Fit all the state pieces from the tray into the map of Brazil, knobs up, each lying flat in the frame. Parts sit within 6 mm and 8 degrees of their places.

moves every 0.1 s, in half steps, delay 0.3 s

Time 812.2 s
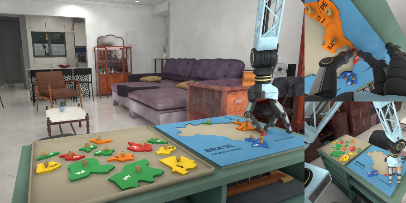C511 R614573487506600498591494459011t500481675i530594676m500516678r470595677e595404430

R500498500i500519487r500516489
R500484500i500513490r500511491
R498470499500498500500i500508494r500509492
R490462497500492500500r500507494
R478464495500484500500i500502498
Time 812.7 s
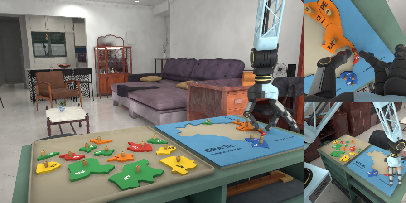C511 R614572487506600498591494459021t500477676i530620661m500521678r470618663e595404429

R452476493500476500500i500501499
R424486489500472500500i500501499
R402496484500470500500e459490483
R394500484500470500500e455494484
R394500484500468500500e450498485
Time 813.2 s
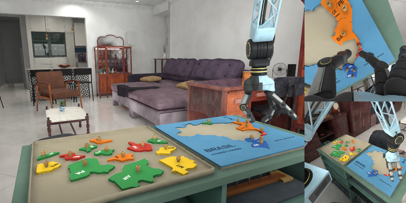C511 R604564486506600499597494475021t500477676i530624657m500521678r470625657e590398423

R390500483498468499500e450498485
R392500483500470500500
R392500483500470500500
R392500483499468502500
R392500483499468502500
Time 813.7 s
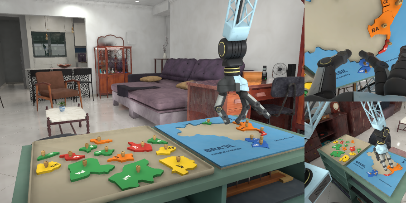C511 R578564482506600501600493501021t500477676i530624657m500521678r470625657e580397420

R392500483500470500500
R390500483500470500500
R390500483500468500500
R394500484499468502500e463512491
R392500483499470502500e466514494
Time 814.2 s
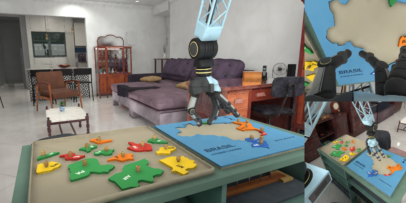C511 R548564477506600502595494530021t500477676i530624657m500521678r470625657e566398415

R392500483499470502500
R392500483500468500500
R394502484500468500500
R392500483499470502500
R392500483499470502500
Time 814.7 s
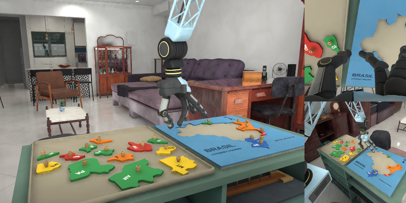C511 R519564473505600503583494556021t500477676i530624657m500521678r470625657e554402412

R392500483500470500500
R392500483500468500500
R392500483499468502500e465532499
R394500484499470502500e466536500
R394504484501470503500e460542500
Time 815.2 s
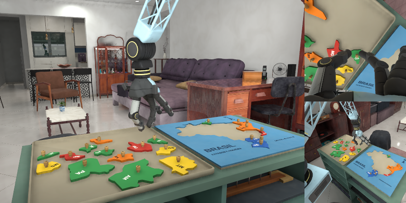C511 R487564468504600504560494580021t500477676i530624657m500521678r470625657e540410409

R394510484501468503500e458546500
R404512487499470502500e460546500
R418514487500472500500e466546502
R440512490500476500500
R462510494501482503500
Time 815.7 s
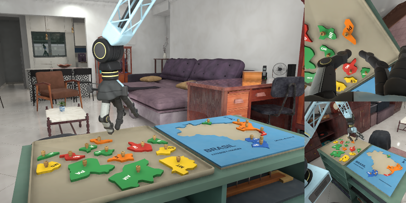C511 R461566464502600505537495593021t500477676i530624657m500521678r470625657e531419409

R484504499
R496502499499498502500
hold
R502500501500500500500
R502502501
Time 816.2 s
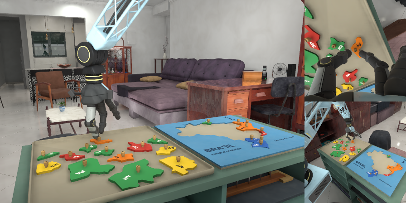C511 R450568462501600505522495597021t500477676i530624657m500521678r470625657e525427409

R501510503
R501520504
R501524504
R499520502
hold
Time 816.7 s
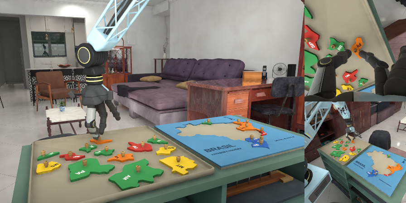C511 R450570463501600505522495597021t500477676i530624657m500521678r470625657e525429410

R500504500
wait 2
Rt500503500m500498500
Rt500506500m500494500
hold
Rt500506500m500494500
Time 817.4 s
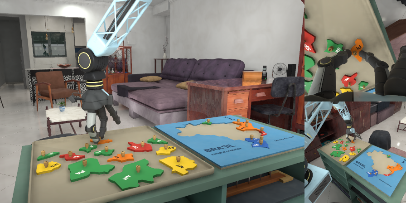C511 R450573463501600505522495597021t500477676i530624657m500521678r470625657e524431410

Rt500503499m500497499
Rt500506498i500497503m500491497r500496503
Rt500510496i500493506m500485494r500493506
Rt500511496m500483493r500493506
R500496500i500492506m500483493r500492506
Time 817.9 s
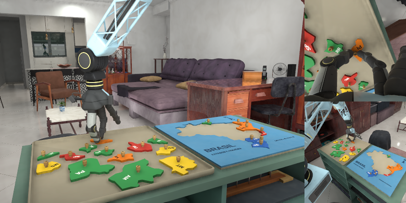C511 R450573463501600505522495597009t500483676i530624657m500515678r470624657e524431410

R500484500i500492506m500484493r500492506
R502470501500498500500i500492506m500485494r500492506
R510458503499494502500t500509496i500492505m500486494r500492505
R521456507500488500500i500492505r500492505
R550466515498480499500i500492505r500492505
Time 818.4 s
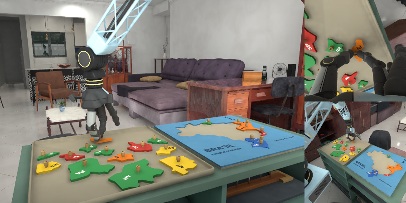C511 R450570463501600505522495598006t500484676i530612667m500514678r470612667e525429410

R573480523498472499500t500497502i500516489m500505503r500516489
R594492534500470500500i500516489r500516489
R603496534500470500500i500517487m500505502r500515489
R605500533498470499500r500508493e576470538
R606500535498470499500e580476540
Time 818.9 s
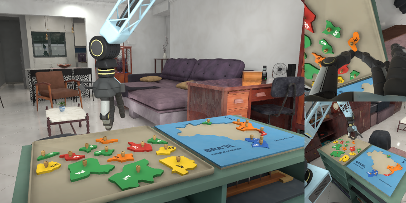C511 R465563468500600505502495600000t500487675i530617663m500510677r470617664e537418414

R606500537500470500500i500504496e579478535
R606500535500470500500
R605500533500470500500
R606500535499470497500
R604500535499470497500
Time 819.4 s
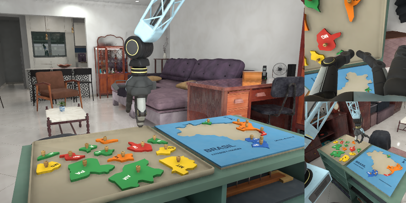C511 R490563476498600505476495597004t500486676i530622660m500513678r470625657e553412421

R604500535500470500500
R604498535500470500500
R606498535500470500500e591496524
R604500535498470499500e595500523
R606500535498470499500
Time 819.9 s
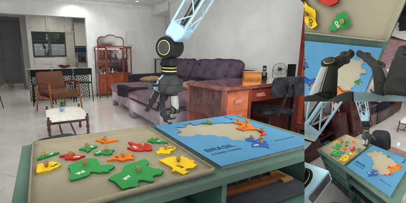C511 R521563487497600505447495585004t500485676i530622660m500513678r470625657e579407429

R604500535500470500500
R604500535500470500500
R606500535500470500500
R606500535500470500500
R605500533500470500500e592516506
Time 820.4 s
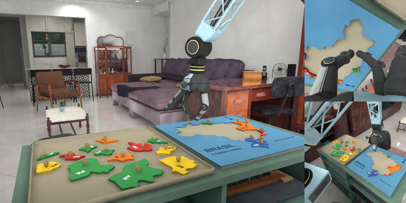C511 R547563495496600504427495568004t500485676i530622660m500513678r470625657e598408433

R605500533500470500500e591520505
R604504535500472500500e587522504
R603506534500472500500
R593512531500470500500
R582514528500472500500
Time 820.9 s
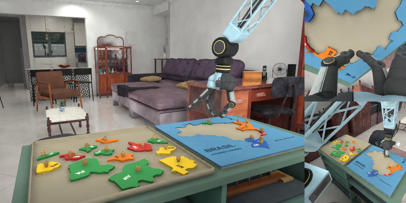C511 R575563504495600502411494544004t500485676i530622660m500513678r470625657e622411435

R557512520501478498500
R536510511501482498500
R515506505
R506502502
hold
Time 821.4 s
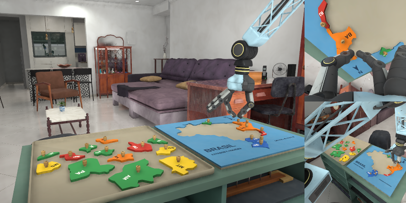C511 R596566511495600501402495521004t500485676i530622660m500513678r470625657e641418436

R498500499500500500500
hold
R496500499500502500500t500498500m500502500
R487494496500508500500t500494500m500505500
R470490489500516500500t500492500m500508500
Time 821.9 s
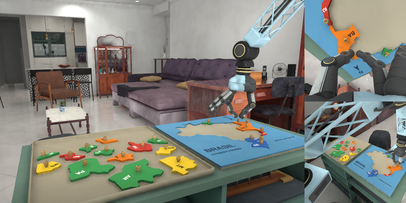C511 R597566511495600501402495519004t500485676i530622660m500513678r470625657e642419436

R447478481498524499500t500493500
R426470475498530499500e446468492
R407476469498534499500e435470494
R396492463498534499500
R390500464498534499500
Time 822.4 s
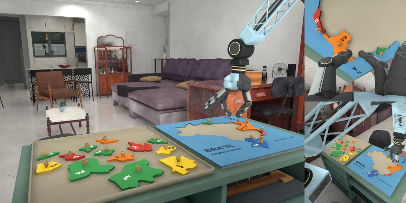C511 R587562508495600501407495535019t500478676i530622660m500520678r470625657e634414435

R392500464499534502500
R392498462499534502500
R392500462499534502500
R390500464497534501500e416494493
R392500464497534501500e419496491
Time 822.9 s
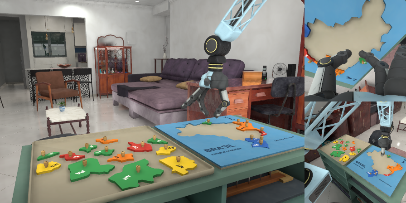C511 R561561499495600501421495561020t500477676i530622660m500521678r470625657e616409434

R394500465500534500500e416496488
R390500464500534500500
R390500462499534502500
R392500462499534502500
R394500463499534502500
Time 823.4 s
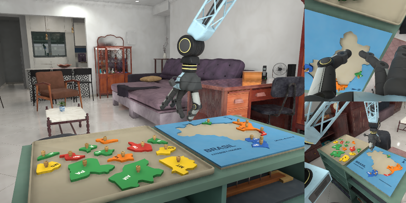C511 R532561490495600502445496583020t500477676i530622660m500521678r470625657e592407432

R392500464499534502500
R390500464499534502500
R392498462499534502500e421512471
R392500462501534503500e424514470
R392500462501534503500e422518467
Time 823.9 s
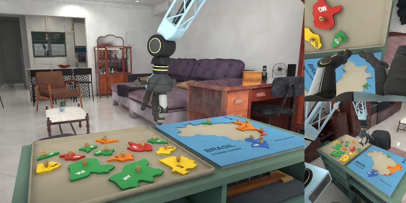C511 R500561479494600502478496597020t500477676i530622660m500521678r470625657e564409425

R392502462499534502500
R392502462499534502500
R403506468501532503500
R417512472501530503500
R441514480502526501500
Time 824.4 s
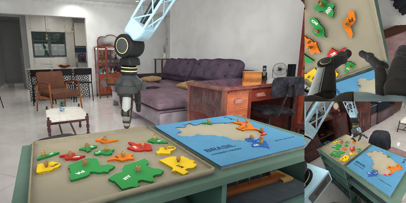C511 R471562469494600504510497599020t500477676i530622660m500521678r470625657e543414416

R464512487502520501500
R481504494501510503500
hold
R502500501
R502500501500500500500
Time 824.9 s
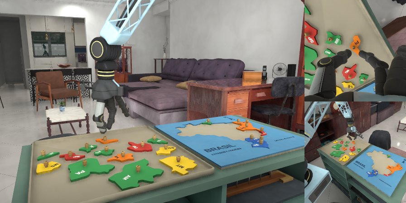C511 R456565464495600506530496595020t500477676i530622660m500521678r470625657e532419410

R500502500
R498512499499500496500
R496524499499500491500
R494530498499500491500
R496528499500500492500
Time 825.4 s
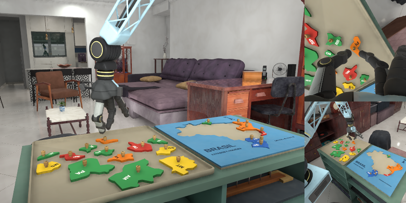C511 R456565464495600506531496595020t500477676i530622660m500521678r470625657e530420409

R500524500
R500522500
R500512500
hold
hold
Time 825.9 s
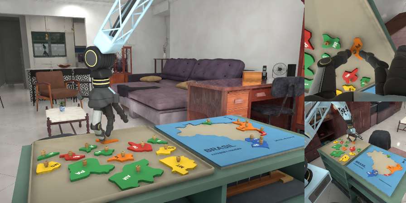C511 R455573464501600505531495595020t500477676i530622660m500521678r470625657e525427409

Rt500502500i500503497m500499500
Rt500505500m500496500
hold
Rt500505500m500496500
Rt500505500m500495500
hold
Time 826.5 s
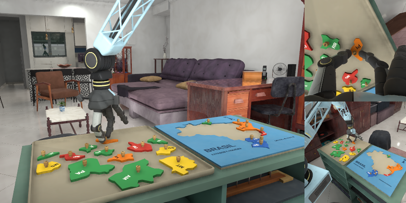C511 R455573464501600505531495595018t500478676i530621660m500520678r470625657e525427409

Rt500503499i500503497m500496499r500499501
Rt500507497i500500499m500490496r500493506
Rt500511495i500496503m500484492
R500490500i500494505m500485493r500493506
R500480500t500511496i500494504m500483493r500492506
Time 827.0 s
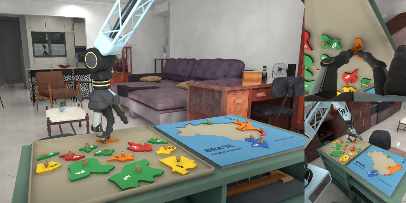C511 R455573464501600505531495595009t500483676i530621661m500516678r470625657e525427409

R500468500i500496503r500492506e513482500
R504464501500498500500i500497502r500492506
R519464506498492499500i500495503r500492505
R540470513498484499500i500497502r500492505
R570482524500476500500i500497502
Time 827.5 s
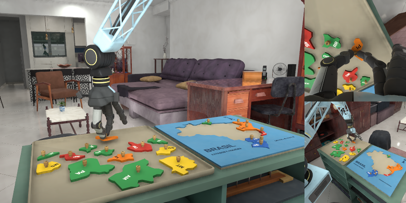C511 R455568464501600505530495595006t500485676i530611668m500514677r470612667e528424409

R592494533500470500500i500496502r500494503
R606500537500466500500i500498501
R608500536498466499500i500498501r500495502
R606498535498468499500i500497501r500495502e580476540
R606500537498470499500e580480538
